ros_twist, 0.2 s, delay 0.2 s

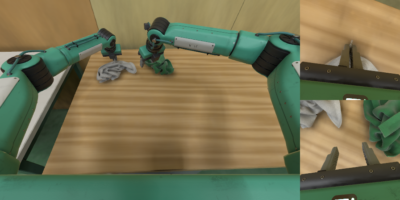R 698 12 917, 35 23 -91, 55 -84 0, 55. L 877 229 819, 47 6 -88, 16 -99 1, 4. Base. Head 0 52. Camera 131 -1 1335, 61 0 -79, 0 -100 0

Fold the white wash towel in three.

right_twist: {linear: {x: 0.071, y: 0.128, z: -0.104}, angular: {x: 0.00, y: -0.03, z: 0.00}}
right_gripper: {position: 0.055}
left_twist: {linear: {x: -0.007, y: 0.006, z: 0.038}, angular: {x: -0.48, y: -0.01, z: -0.27}}
left_gripper: {position: 0.000}
cmd_vel: {linear: {x: 0.000, y: 0.000}, angular: {z: 0.00}}
head: {pan: 0.00, tilt: 0.00}
